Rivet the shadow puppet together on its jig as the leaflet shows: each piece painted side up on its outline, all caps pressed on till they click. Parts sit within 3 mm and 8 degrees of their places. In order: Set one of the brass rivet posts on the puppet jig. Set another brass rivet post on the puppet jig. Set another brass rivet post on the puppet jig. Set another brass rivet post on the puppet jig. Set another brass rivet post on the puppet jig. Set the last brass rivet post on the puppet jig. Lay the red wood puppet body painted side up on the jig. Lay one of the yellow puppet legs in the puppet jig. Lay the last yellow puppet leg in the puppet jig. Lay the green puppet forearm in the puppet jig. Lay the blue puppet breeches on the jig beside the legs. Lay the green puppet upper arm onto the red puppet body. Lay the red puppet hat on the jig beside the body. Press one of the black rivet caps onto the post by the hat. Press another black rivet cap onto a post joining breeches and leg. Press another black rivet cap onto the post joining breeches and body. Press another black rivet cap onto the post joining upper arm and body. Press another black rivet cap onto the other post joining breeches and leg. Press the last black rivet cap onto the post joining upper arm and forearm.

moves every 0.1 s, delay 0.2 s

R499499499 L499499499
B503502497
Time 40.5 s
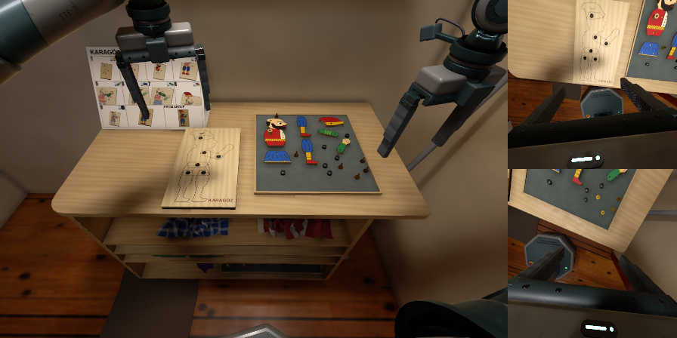C548 R588584342500600500597500526128e643490283 L458577364500600500597500526128e396535312 E486548

B512506489
R499499499 B525510479
B536515470
B544519463
B549521459
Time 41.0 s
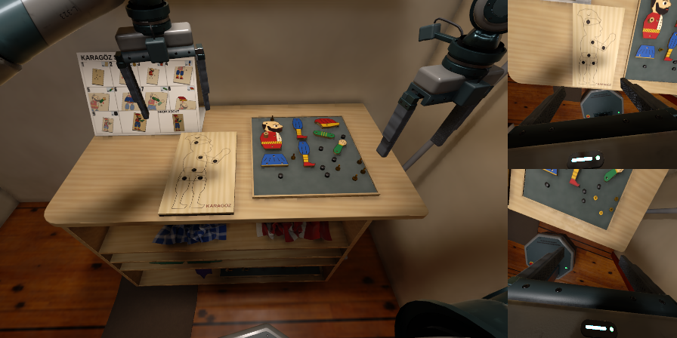C548 R587584343500600500597500526128e642490285 L457577365500600500597500526128e395535313 E486548

L500498497 B551521457
B550520457
B545518461
B538516468
B527512476
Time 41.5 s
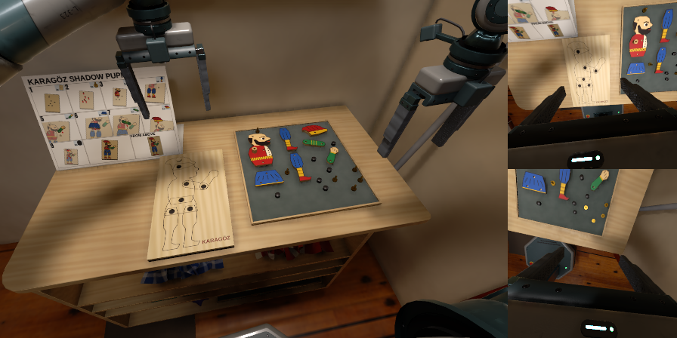C548 R588584342500600499597500526128e643490282 L458577364500600500597500526128e397535311 E486548

B515507486
hold
hold
hold
hold
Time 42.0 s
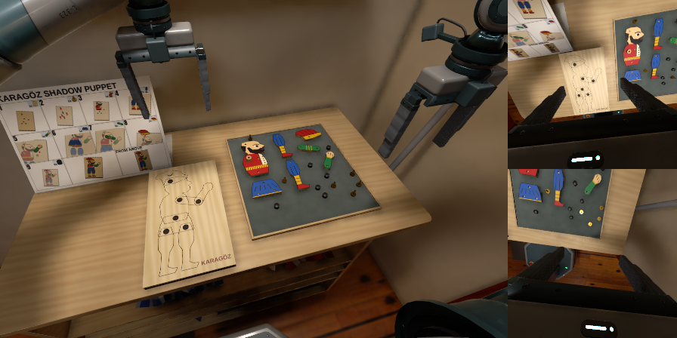C548 R588584342500600500597500526128e643490282 L458576364500600500597500526128e396535312 E486548

hold
hold
hold
hold
hold
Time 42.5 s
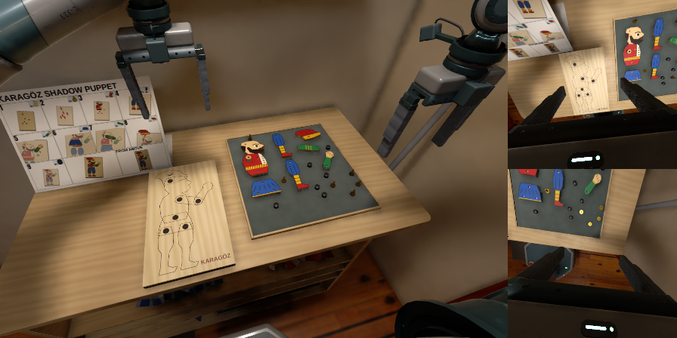C548 R588584342500600499597500526128e643490283 L458577364500600500597500526128e396535312 E486548

hold
hold
E498501
E495502
E492503
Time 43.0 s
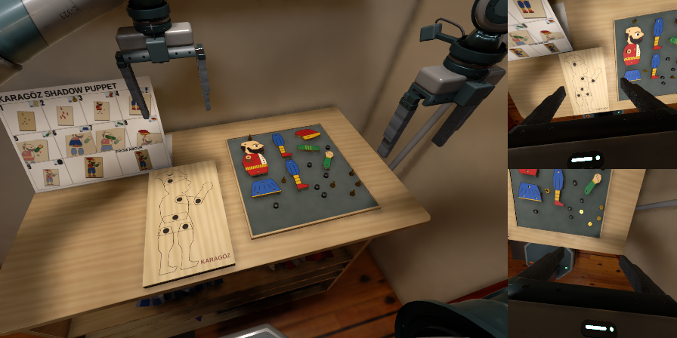C548 R587584342500600499597500526128e643490283 L457577364500600500597500526128e396535312 E486548

hold
hold
hold
hold
hold
hold
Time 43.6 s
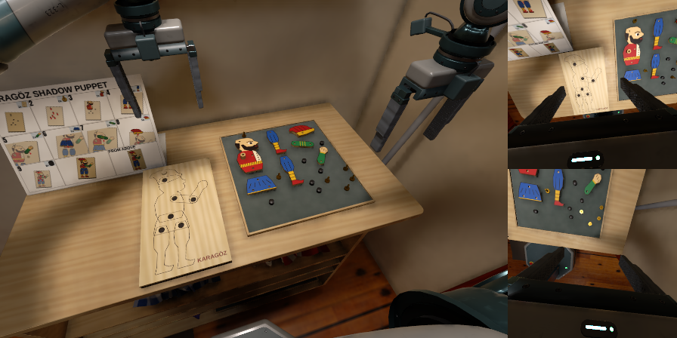C549 R584584345500600499596500529128e641490287 L454577363500600500596500528128e393535309 E484549

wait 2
R500499498
R501499498500501500500
R504499498500502501500
R506499497500503501500
R508500497501503501500
R510500496501504501500e511512493
R511501496500505502500e514516492
R512502495500506503500e516520491
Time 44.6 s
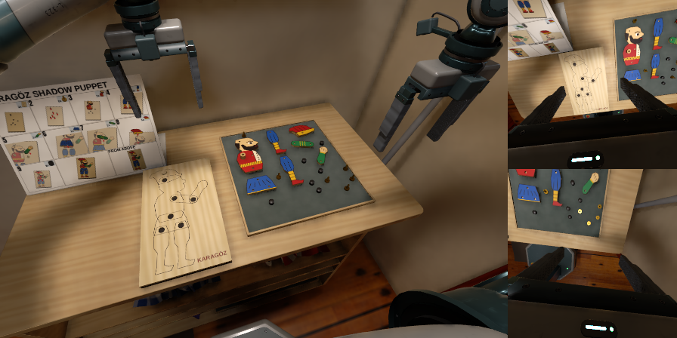C549 R587584344498600500597501525128e644492285 L454577363500600500596500528128e393535309 E484549

R513504495500507503500e516521490
R514505494500507503500e517524489
R513507493500507504500e518527488
R512508493499507504500e518531491
R510510493499507505500e518534492
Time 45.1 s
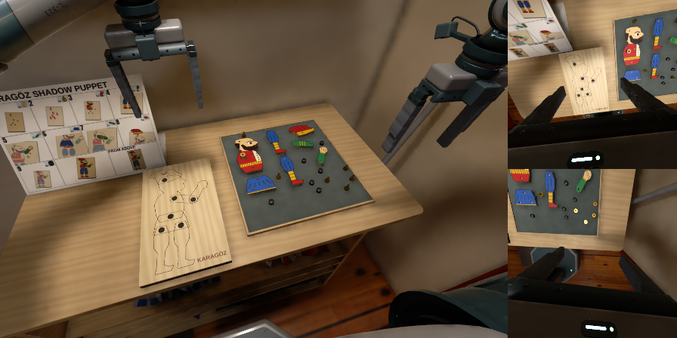C549 R592586343494600500598506516128e651501279 L454577363500600500596500528128e393535309 E484549

R508512494498507505500e518538494
R506514494498506505500e516540496
R502515495498506505500e515543499
R499516496498505505500e513546503
R495517497498504505500e511549507
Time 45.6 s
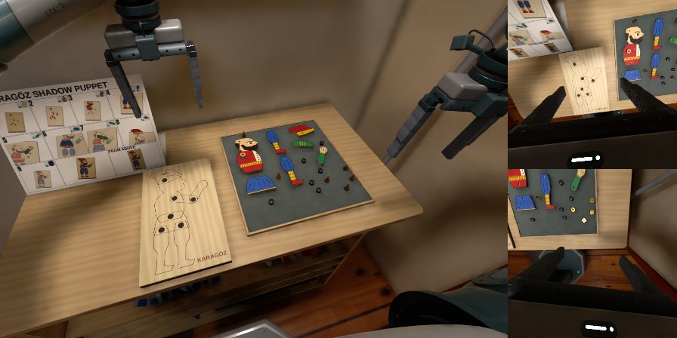C549 R595591341486599499599514507128e658515276 L454577363500600500596500528128e393535309 E484549

R491518498497503505500e509550511
R487518500497502505500e506551515
R483517501497501505500e502551520
R479515503497499504500e499548524
R476514504497498503500e495545529
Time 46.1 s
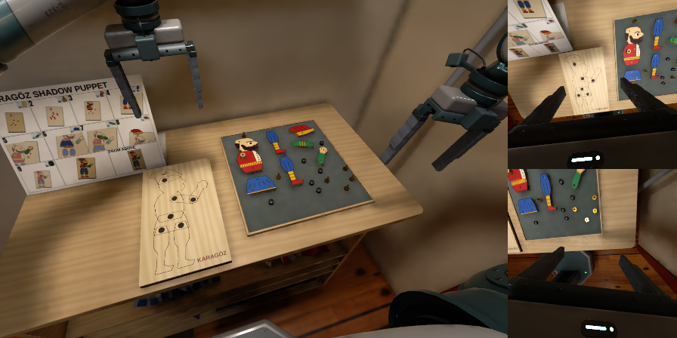C549 R592599341479598496598521502128e662534279 L454577363500600500596500528128e393535309 E484549

R474512506498497502500
R472510507498497501500e489540534 Le502500500
R470508508499496501500e486537537
R469505509499495500500e483530540
R467503510500494499500e480524542
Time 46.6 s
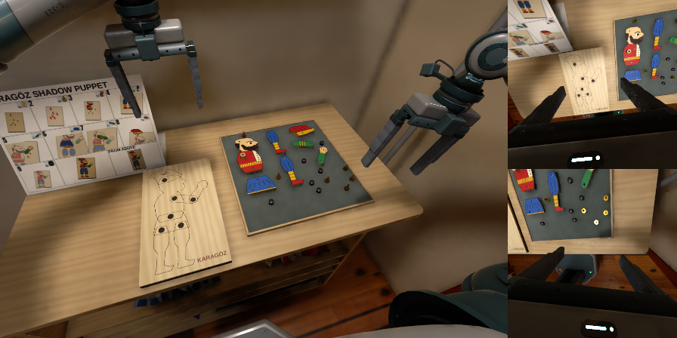C549 R583604343476597492597524504128e659549289 L454577363500600500596500528128e393535309 E484549

R468500511501494497500e477519543
R469497511501494496500e477512542
R470495511501494496500e476508541
R472493511502494495500e476504539
R473491510503493494500e475501538
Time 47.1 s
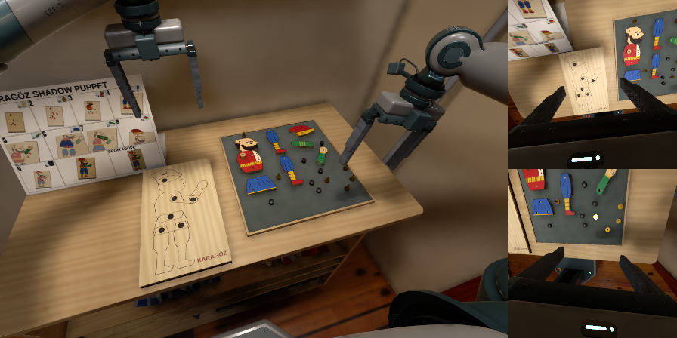C549 R569604348481598490597521513128e651556305 L454576363500600500596500528128e393534309 E484549

R475490510503494494500e473497537
R477489510504494494500e475494533
R479488510504495494500e475492531
R481488509504495494500e478490527
R484488508504496494500e478490525
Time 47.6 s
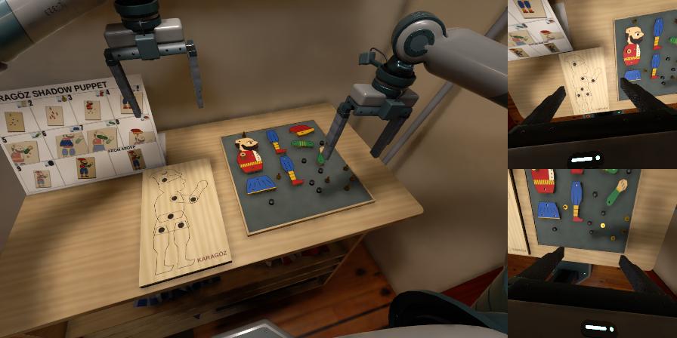C549 R561601352488599493597513521128e642555318 L454577363500600500596500528128e394534309 E484549

R486488507504497494500e480489522
R488489506504497495500e483489518
R489490505503497495500e484489517
R491491504503498496500
R493492503502498496500
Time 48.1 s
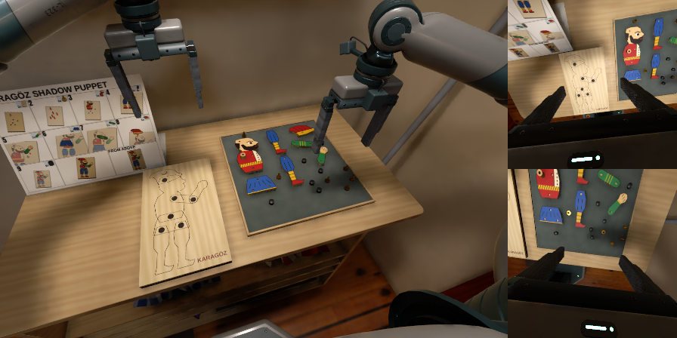C549 R556597355496600497596504526128e634551326 L454577363500600500596500528128e394534309 E484549

R495493502502499497500
hold
hold
hold
hold
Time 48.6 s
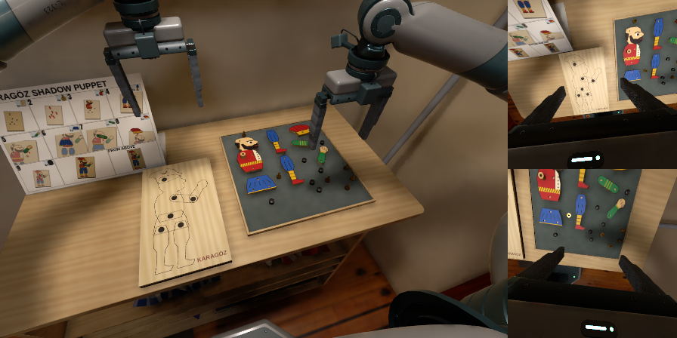C549 R554594356500600500596500528128e631548329 L454576363500600500596500528128e394534309 E484549

hold
hold
R498498498
hold
hold
R499498498
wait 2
R495502500500500500460 L489499493e490494494
R490507502501500500460 L478499486e477487485
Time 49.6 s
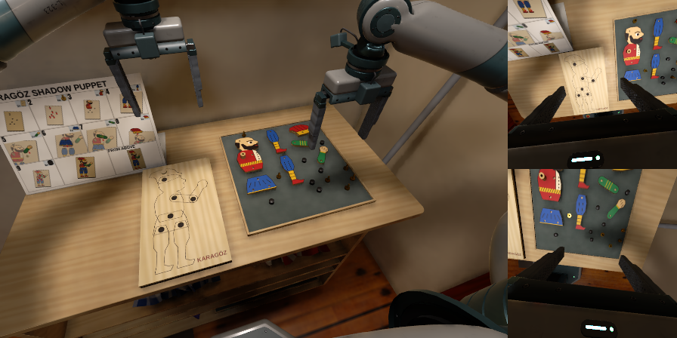C549 R554594356500600500596500528128e631548330 L454576363500600500596500528128e394534309 E484549

R483515505501500500460 L461499476e460476471
R477521507501500500460 L447499468e450471460
R473526509500500500460 L438499462e445477453
R471528509500500500469 L435499460
R471529510 L435499460
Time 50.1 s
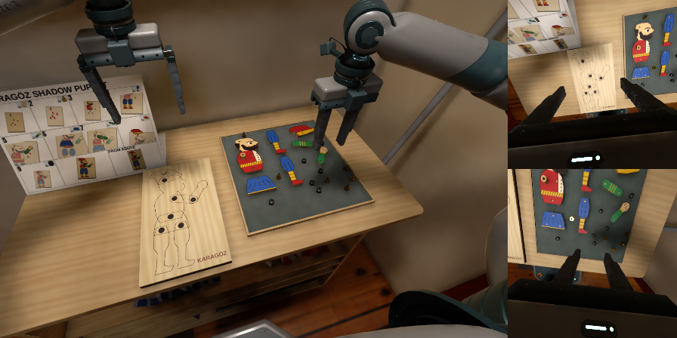C549 R547601358500600500596500528046e626551333 L439577355499600500596500528128e379526297 E484549

R471530510 L434499460
R472531510 L434499459
R472531509 L434500459
R473532509 L434500459e460508445
R474533509 L434500459
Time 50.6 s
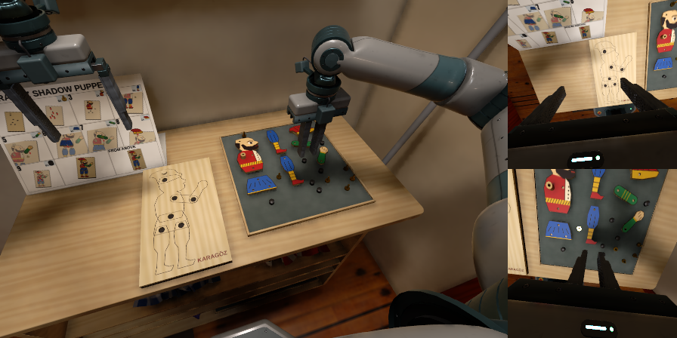C549 R537613363500600500596500528024e617557340 L414576339500600500596500528128e359528276 E484549

R476534508 L434499459
R478535508 L435499460
R480536507 L435499460
R482536506 L437499461
R486531505e486514504 L445499466e484509452
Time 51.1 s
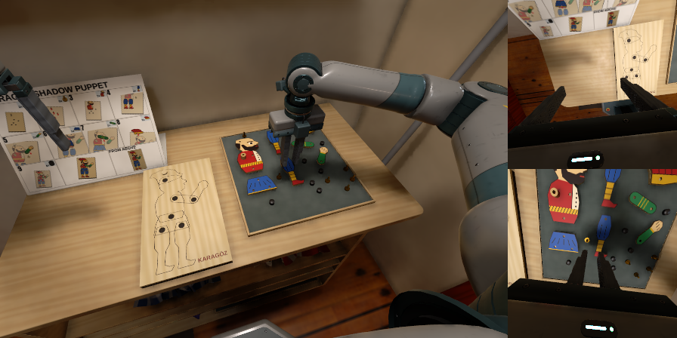C549 R527627366500600500596500528024e609565344 L388577324500600500596500528128e346532253 E484549

R490524503 L457499472e489505464
R495515502 L472499482
hold
hold
hold
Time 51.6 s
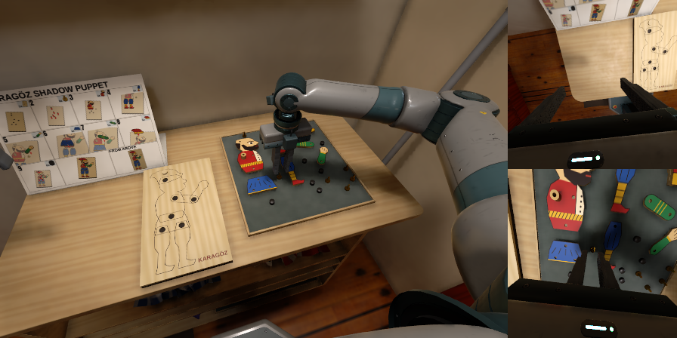C549 R523636368500600500596500528024e605569345 L372577314500600500596500528128e341535239 E484549

hold
hold
R501499499
hold
R503499500 L502498499
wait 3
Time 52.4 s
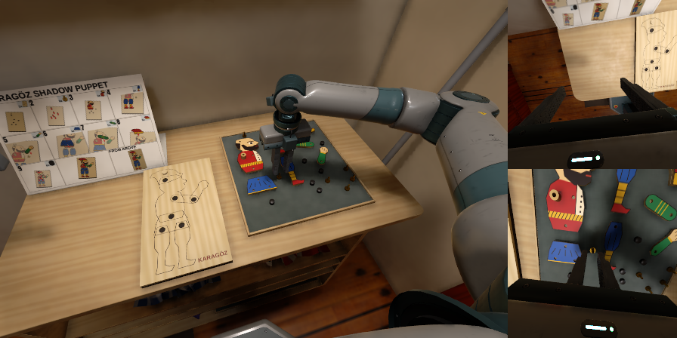C549 R523636368500600500596500528024e605569345 L372577314500600500596500528128e341535238 E484549

hold
R500504500
R500509501
R499514501
R500516501
R500515500
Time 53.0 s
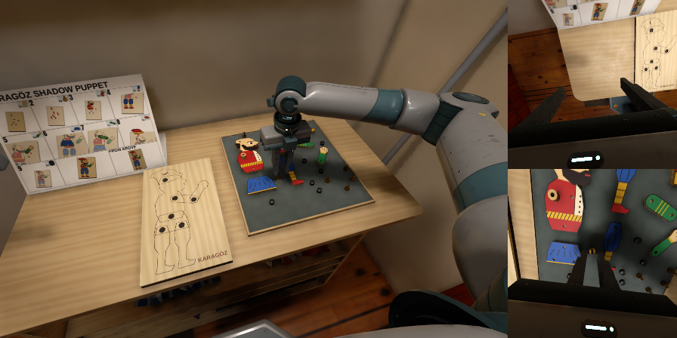C549 R523638368500600500596500528024e605570345 L372577314500600500596500528128e341535239 E484549

R500511500
R500507500
hold
hold
hold
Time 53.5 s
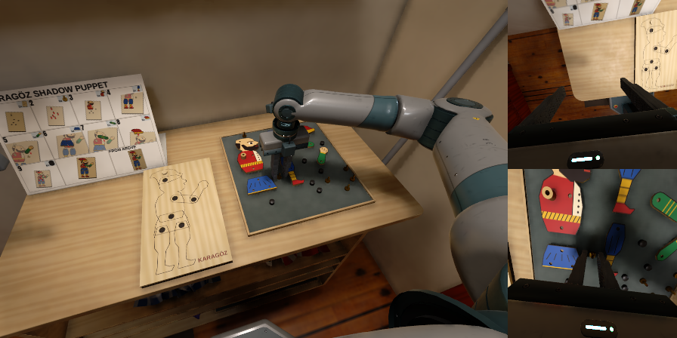C549 R523643369500600500596500528024e605572344 L372577314500600500596500528128e341535239 E484549

hold
R501499499500500500476
hold
hold
hold
hold
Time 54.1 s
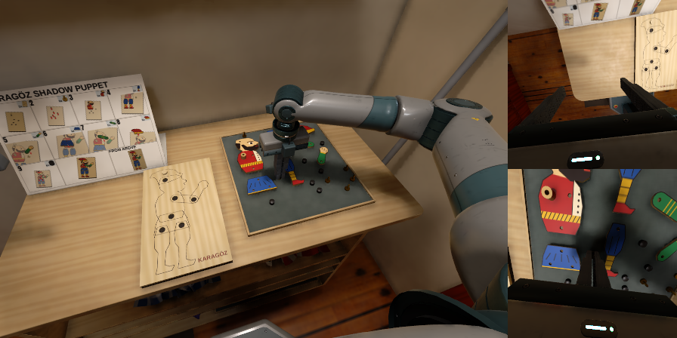C549 R523643369500600500596500528004e605573344 L372577314500600500596500528128e341535239 E484549

hold
R500490499
R500480499
R500469499
R500464499
R495469499
R488478499
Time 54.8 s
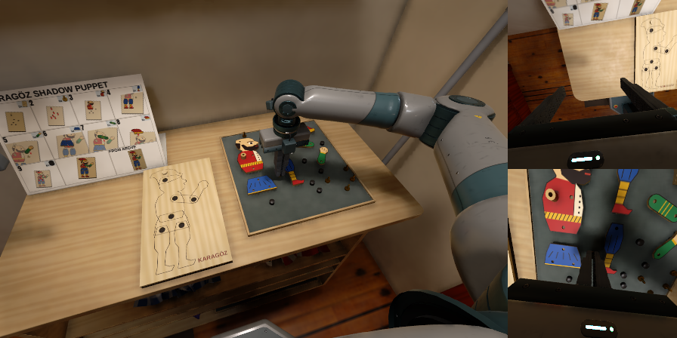C549 R523637369500600500596500528004e605569345 L372577314500600500596500528128e341535239 E484549

R473487498 L501499499
R459494498
R445497497e448501519
R437499496e440501519
R432499496
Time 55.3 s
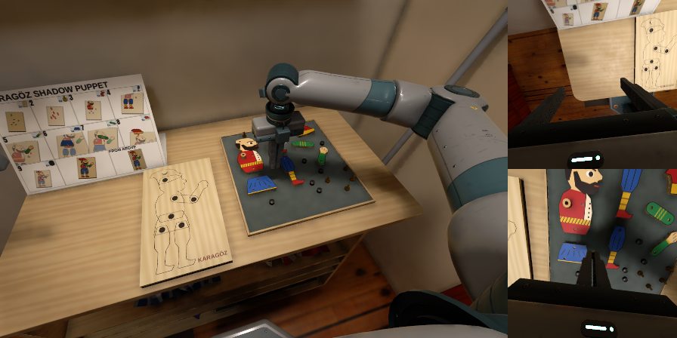C549 R512630368500600500596500528004e594568350 L372577314500600500596500528128e341535239 E484549

R430498496
R429499495
R429499495
R429499495
R429499496e431499500
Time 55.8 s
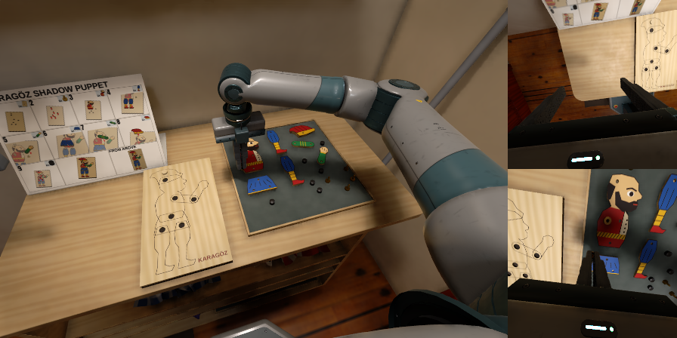C549 R487630367501600500596499528004e568568355 L372577313500600500596500528128e342535238 E484549

R429499496e429496497
R429498496
R429498495
R430499495
R434505496
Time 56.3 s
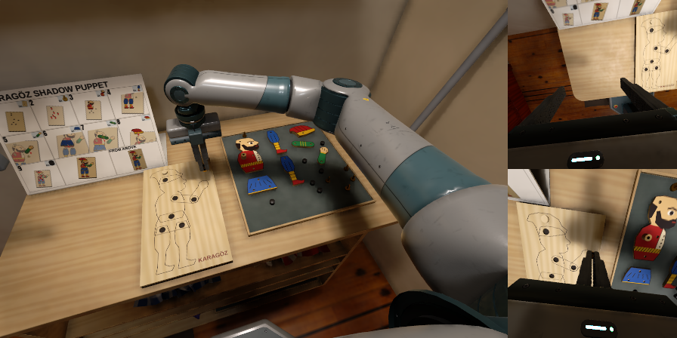C549 R459630365501600499596499528004e540567353 L372577313500600500596500528128e342534238 E484549

R440510496
R454514497
R467514498
R482511499 L502498499
hold
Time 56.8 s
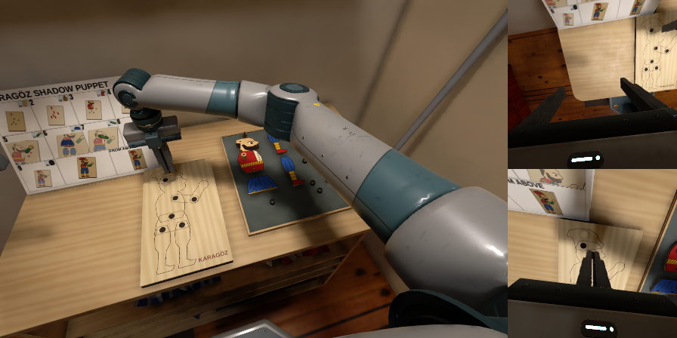C549 R436633364501600500596499528004e518568346 L372577314500600500596500528128e342534239 E484549

hold
hold
hold
R501504500
R501509500
